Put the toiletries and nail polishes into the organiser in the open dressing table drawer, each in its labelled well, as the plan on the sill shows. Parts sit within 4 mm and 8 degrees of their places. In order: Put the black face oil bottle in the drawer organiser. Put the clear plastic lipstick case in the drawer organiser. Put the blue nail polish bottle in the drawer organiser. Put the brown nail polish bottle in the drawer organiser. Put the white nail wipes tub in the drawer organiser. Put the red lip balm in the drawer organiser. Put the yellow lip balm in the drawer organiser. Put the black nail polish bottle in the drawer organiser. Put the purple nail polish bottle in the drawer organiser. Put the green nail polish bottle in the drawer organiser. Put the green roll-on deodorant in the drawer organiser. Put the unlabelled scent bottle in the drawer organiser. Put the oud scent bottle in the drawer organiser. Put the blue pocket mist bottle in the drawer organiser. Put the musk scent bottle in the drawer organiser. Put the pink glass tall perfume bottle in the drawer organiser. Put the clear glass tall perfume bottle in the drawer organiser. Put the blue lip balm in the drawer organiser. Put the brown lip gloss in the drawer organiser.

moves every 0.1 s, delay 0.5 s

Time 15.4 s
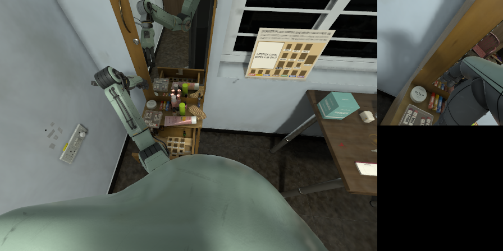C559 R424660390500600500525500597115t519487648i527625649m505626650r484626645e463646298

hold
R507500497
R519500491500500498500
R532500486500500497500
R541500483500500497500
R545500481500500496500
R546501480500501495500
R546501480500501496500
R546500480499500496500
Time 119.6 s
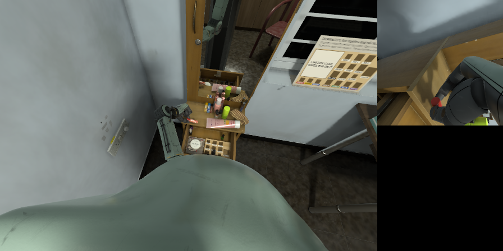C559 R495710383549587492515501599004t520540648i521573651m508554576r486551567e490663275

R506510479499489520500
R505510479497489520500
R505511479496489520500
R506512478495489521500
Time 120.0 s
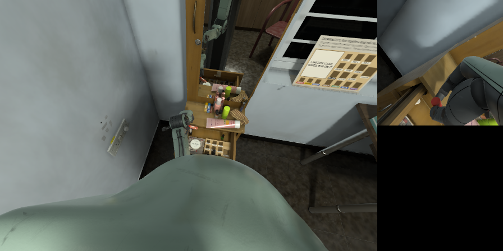C559 R495710371524597499498502600004t520540648i521573650m508554576r486551567e497667257

R506515476493487523500
R506516476491486524500
R505516477490487523500
R504517479490487521500
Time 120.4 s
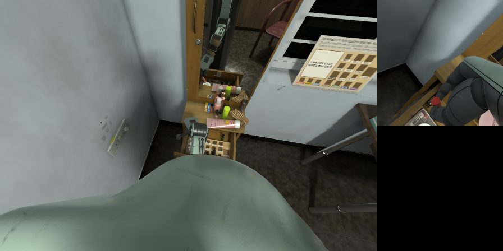C559 R496715361494600498481501598004t520540648i521573650m508554576r486551567e499668249

R502517483490488518500
R501517485490489515500
R498515488491491512500
R496513491492493510500
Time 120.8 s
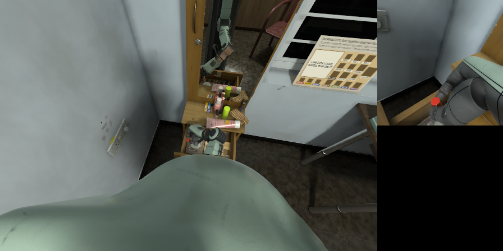C559 R497720350463592485462500593004t520540648i521573650m508554576r486551567e502668253

R497508495495495506500
R499503498
Rt502511497i501490497
Rt502507498i501494498
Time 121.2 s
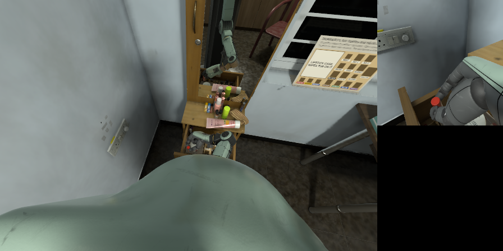C559 R497727341444575465446499584004t520540648i521573650m508554576r486551567e510666265

Rt501505499i500495499m500500501r500500501
Rm500500502r500500502
Rr500499502
R500501501
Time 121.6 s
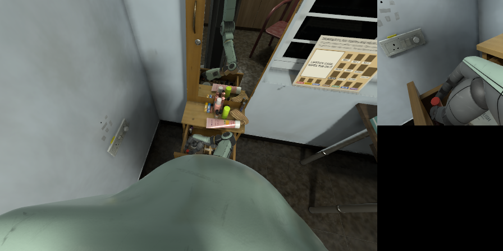C559 R496730338439566455440499580004t520540648i521573650m508554576r486551567e514663272

R501502501499500500500
R501503501
R500504500
R500504500m500499501r500500501
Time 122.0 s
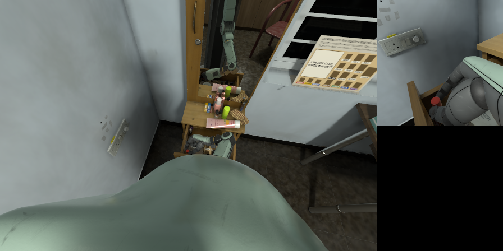C559 R496730338439566456440499580005t521540648i521574651m508554576r486551568e514663272

R500504500
hold
hold
hold
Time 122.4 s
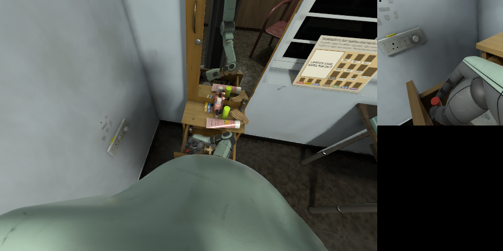C559 R496731339439566455440500580005t521540649i521574651m508554577r486551569e514663273

hold
R500503500
R500507500
R500507500
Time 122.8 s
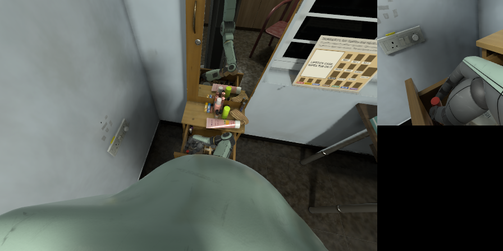C559 R496733338439566455440500580004t521540649i521574651m508553578r486551570e515663273

R500506500
R500504500
R500503500
hold
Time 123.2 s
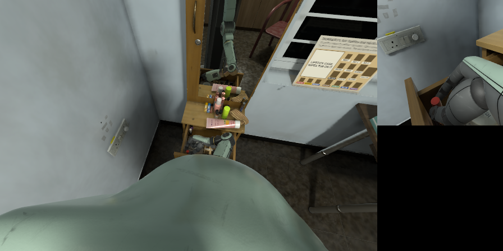C559 R496733339439566455440500580004t521540649i521574651m508553578r486551570e515663274

hold
hold
R500501500
R500502500t500505499i501496499
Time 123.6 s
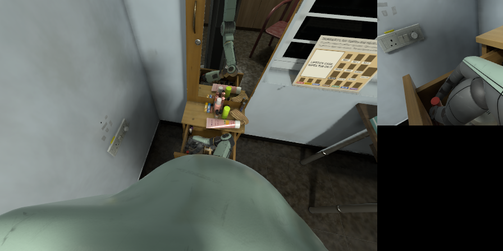C559 R496736339439566455440500580004t521540649i521574651m508553578r486551570e515662275

Rt500502500i500499500
Rt500499500i500501500
hold
Rt500499500i500501500
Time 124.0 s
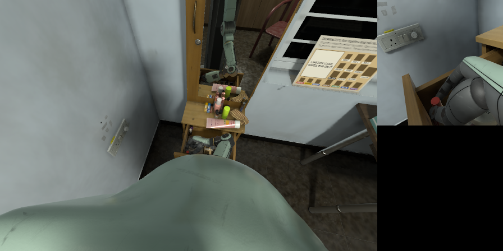C559 R496736339439566455440500580004t521540649i521574651m508553578r486551570e516662275

Rt500499500
Rt500497500i499503500
Rt500494500i499505500m500500502r500499503
Rt500495500m500498505r500498506
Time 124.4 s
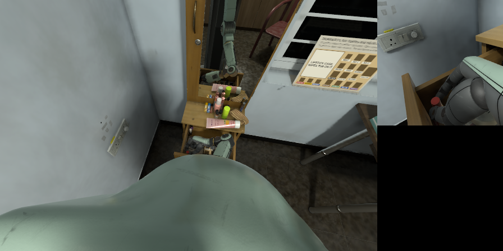C559 R496737339439566455440500580006t520539649i521575651m508553578r486551570e516662276

Ri500502499m500497505r500499506
Rt499499500m500498505r500499505
Rm500500503r500500504
Rm500500503
hold
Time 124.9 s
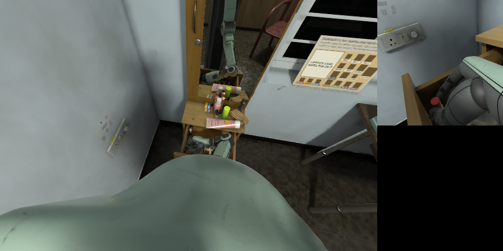C559 R496737339439566455440500580009t520537649i520577651m508553578r486551570e516662276

Rm499501502
hold
Rm500501502
R501500500500501500500t500501500i500499500m500502502
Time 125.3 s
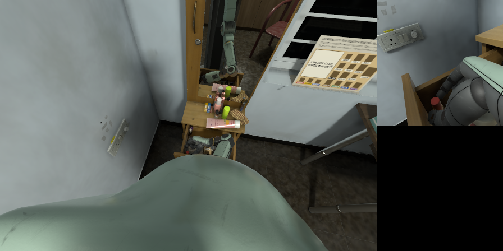C559 R496737339439566455440500580013t520533649i520580650m509550585r486549578e516662276

R506497503501505499500m500501502
R511492507502510498500
R515487512502517496500
R516484516502523495500
R514482518503527494500
R511481520503529493500
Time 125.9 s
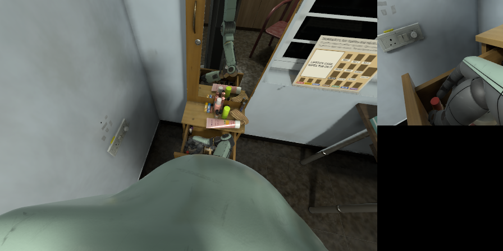C559 R496737339439566455441500581014t519533649i520580650m508552588r486549579e516662276

R509481520502529493500
R507481520501529493500
R506481520501529493500
R505482520500528493500
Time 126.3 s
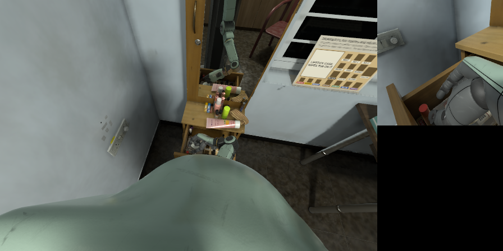C559 R502732345434570473462500592013t519533649i521580650m508552589r486549579e512665265

R505484519500525494500
R504486517500522495500
R503488517500520495500
R503490517499519495500
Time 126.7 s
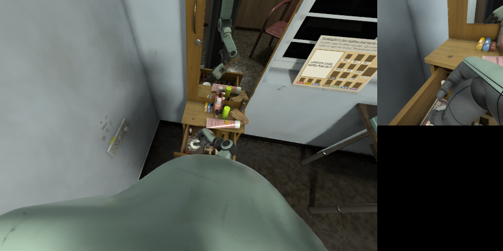C559 R507724355437578503504500600013t519533649i521580650m508552589r486549579e502668250

R503491518499519496500
R504491519499519496500
R504493521498519497500
R504494524498519497500
